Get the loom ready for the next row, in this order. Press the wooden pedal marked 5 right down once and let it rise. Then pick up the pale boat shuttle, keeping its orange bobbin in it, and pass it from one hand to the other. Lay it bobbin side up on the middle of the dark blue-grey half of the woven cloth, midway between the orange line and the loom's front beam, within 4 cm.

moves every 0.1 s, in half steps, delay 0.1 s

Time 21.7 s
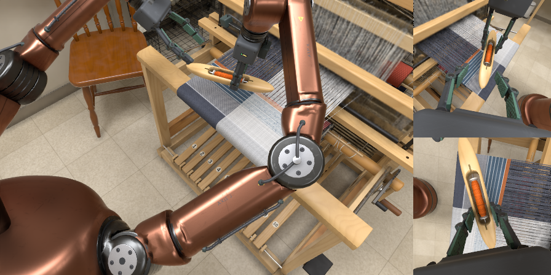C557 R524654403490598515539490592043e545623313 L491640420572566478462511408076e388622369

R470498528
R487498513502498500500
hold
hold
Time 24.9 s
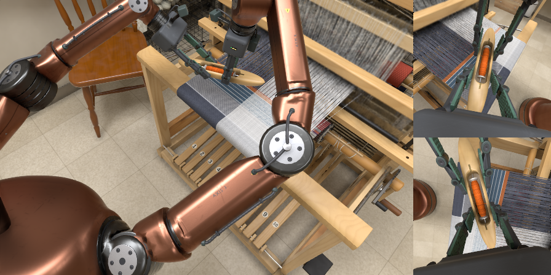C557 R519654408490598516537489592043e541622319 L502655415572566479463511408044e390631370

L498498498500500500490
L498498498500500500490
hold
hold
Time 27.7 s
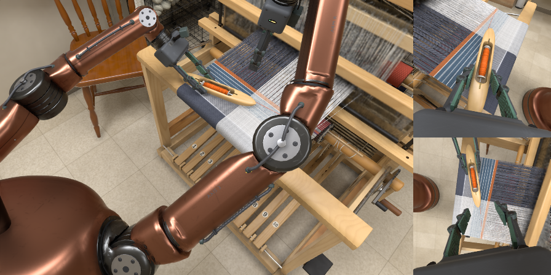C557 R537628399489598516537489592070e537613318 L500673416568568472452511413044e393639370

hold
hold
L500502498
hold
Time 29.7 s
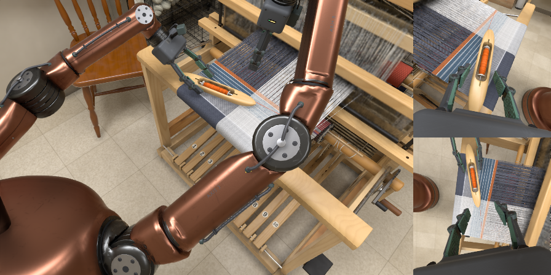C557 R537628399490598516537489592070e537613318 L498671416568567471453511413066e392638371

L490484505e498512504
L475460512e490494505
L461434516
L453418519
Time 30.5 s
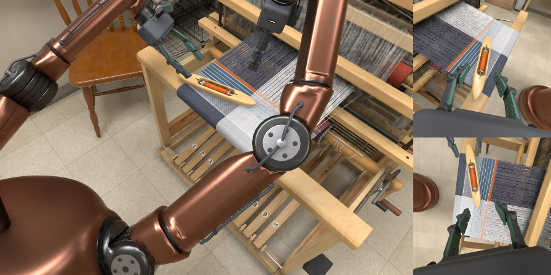C557 R537628399490598516537489592070e537613318 L489655420568567472453511413070e390632371

L482466503e528480474
L480470501e515484483
L476468504e507476484
L482474501502500500500e507476488
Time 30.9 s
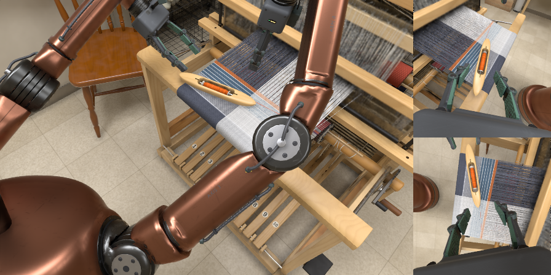C557 R537628399490598516537489592070e537613318 L486650421568567471453511413070e394628367

Le504486494
hold
hold
L498498500
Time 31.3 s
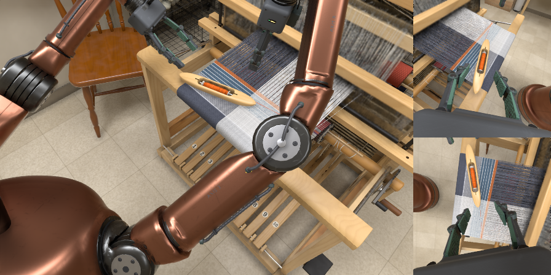C557 R537628399490598516537489592070e537613318 L485647421568567472452512413070e394625366

hold
hold
hold
hold
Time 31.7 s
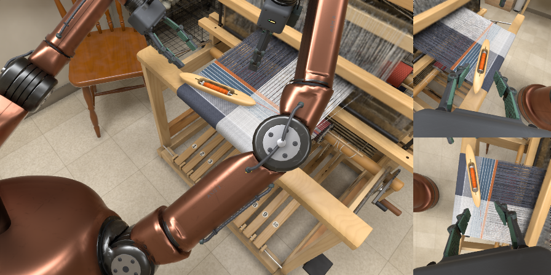C557 R537628399490598516537489592070e537613318 L485647422568567472453512413070e394625366

hold
hold
hold
hold
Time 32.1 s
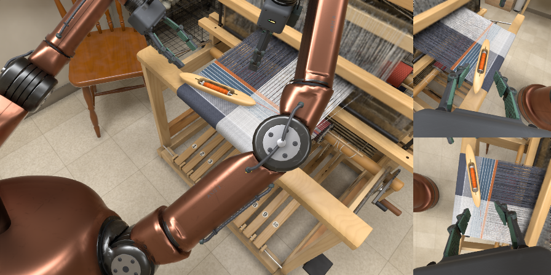C557 R537628399490598516537489592070e537613318 L485647422568567472453512413070e394625366

hold
hold
hold
hold
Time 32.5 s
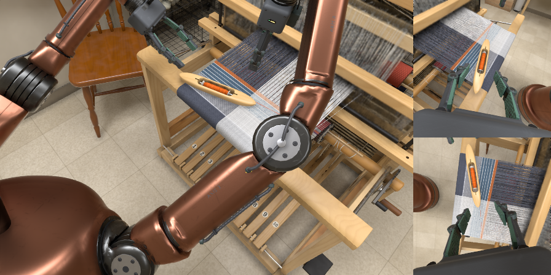C557 R537628399490598516537489592070e537613318 L485647422568567472453512413070e394625366

hold
hold
hold
hold
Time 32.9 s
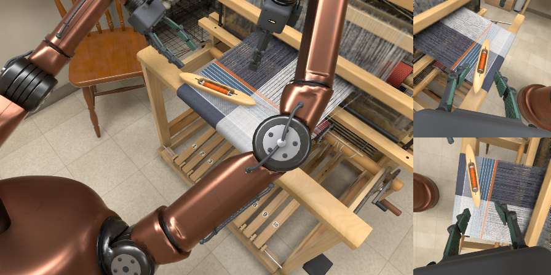C557 R537628399490598516537489592070e537613318 L485647422568567472453512413070e394625366

hold
hold
hold
hold
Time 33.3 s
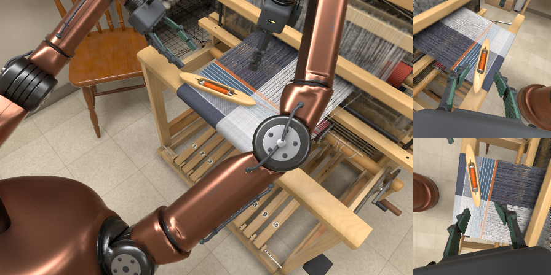C557 R537628399490598516537489592070e537613318 L485647422568567472453512413070e394625366

hold
hold
hold
hold
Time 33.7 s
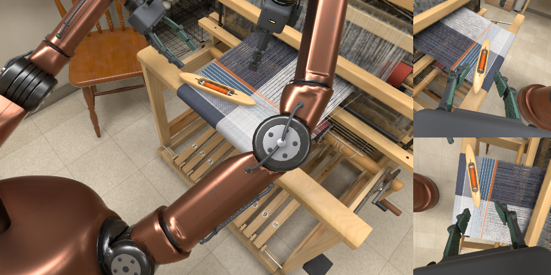C557 R537628399490598516537489592070e537613318 L485647422568567472453512413070e394625366

hold
hold
hold
hold
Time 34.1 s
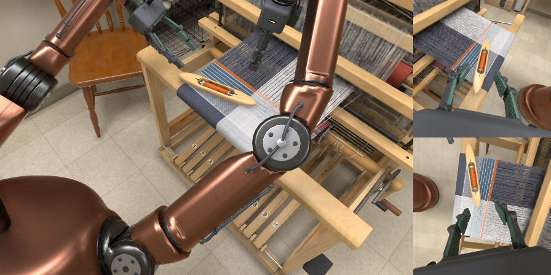C557 R537628399490598516537489592070e537613318 L485647422568567472453512413070e394625366

done
